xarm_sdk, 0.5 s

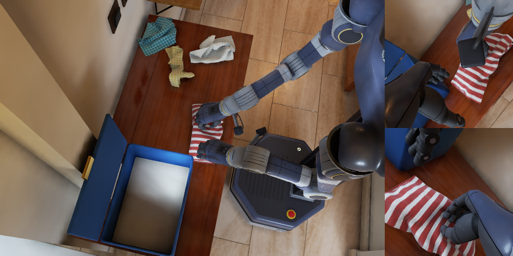R 431 45 40, 0 -1 -100, 97 25 0, 13, tips 15 33 124, 21 61 125, 4 60 125, -13 61 121, -28 63 109. L 374 177 118, 0 0 -100, -94 35 0, 88, tips 15 4 125, 21 -99 125, 4 -98 126, -13 -99 121, -28 -99 105. Base. Camera 402 538 1233, 7 -37 -93, -97 -23 2
right.set_servo_cartesian([431.1, 44.6, 40.1, -179.7, 0.4, 104.7])
right.set_gripper_position(112)
right.move_thumb(14.7, 33.0, 124.3)
right.move_index(21.0, 60.9, 125.1)
right.move_middle(3.7, 60.4, 125.5)
right.move_ring(-12.7, 61.5, 121.3)
right.move_little(-27.6, 63.2, 108.7)
left.set_servo_cartesian([374.2, 176.8, 118.1, 179.9, 0.2, -110.3])
left.set_gripper_position(779)
left.move_thumb(15.0, 4.4, 124.6)
left.move_index(21.1, -98.7, 125.0)
left.move_middle(3.7, -98.4, 125.5)
left.move_ring(-12.6, -99.0, 121.3)
left.move_little(-27.9, -98.5, 105.4)
base.move(0.0, 0.0, 0.0)

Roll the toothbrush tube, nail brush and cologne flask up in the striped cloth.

right.set_servo_cartesian([429.8, 41.7, 57.6, -180.1, 0.2, 104.7])
right.set_gripper_position(482)
right.move_thumb(14.7, 13.4, 124.3)
right.move_index(21.0, 83.6, 125.1)
right.move_middle(4.7, 83.8, 124.4)
right.move_ring(-12.7, 78.0, 121.3)
right.move_little(-28.2, 81.2, 109.4)
left.set_servo_cartesian([371.3, 179.6, 117.8, 179.8, 0.1, -109.0])
left.set_gripper_position(557)
left.move_thumb(15.1, -8.4, 124.7)
left.move_index(21.1, -84.0, 125.6)
left.move_middle(3.7, -84.7, 125.6)
left.move_ring(-12.5, -83.1, 121.3)
left.move_little(-27.9, -86.6, 109.2)
base.move(-0.1, 0.0, 0.0)
